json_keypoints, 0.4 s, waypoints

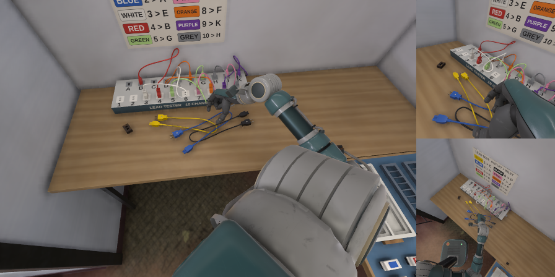R 408 -388 145, 12 42 -90, 97 -25 2, 32, tips 15 14 124, 15 79 125, 6 44 74, -10 41 66, -21 39 59. Base. Head -45 57. Camera 100 -55 693, 38 -38 -84, -71 -71 0
{"arm": {"points": [393.4, -438.6, 252.6, 382.7, -381.4, 144.5, 433.3, -394.2, 145.3], "thumb": [14.9, 14.1, 124.4], "index": [15.1, 78.9, 125.0], "middle": [6.5, 43.7, 74.5], "ring": [-9.9, 40.6, 66.0], "little": [-21.0, 38.8, 59.4]}, "base": [0.0, 0.0, 0.000], "head": [-0.783, 1.001]}

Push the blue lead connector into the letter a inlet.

{"arm": {"points": [427.8, -410.0, 142.3, 408.9, -323.5, 57.3, 460.5, -327.1, 57.9], "index": [15.1, 79.0, 125.0], "middle": [6.5, 43.7, 74.6], "ring": [-10.0, 40.5, 66.2], "little": [-20.8, 39.3, 59.3]}}
